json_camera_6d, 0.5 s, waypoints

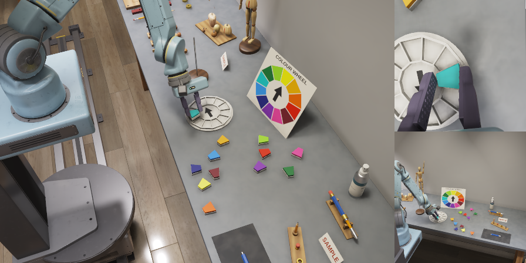R -24 -62 1227, 29 91 29, -91 35 -21, 29. Camera 1576, -7 -66 -75
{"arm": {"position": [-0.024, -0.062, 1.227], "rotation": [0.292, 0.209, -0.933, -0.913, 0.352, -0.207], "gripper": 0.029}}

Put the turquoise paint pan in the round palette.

{"arm": {"position": [-0.025, -0.063, 1.234], "rotation": [0.294, 0.207, -0.933, -0.916, 0.340, -0.213], "gripper": 0.024}}
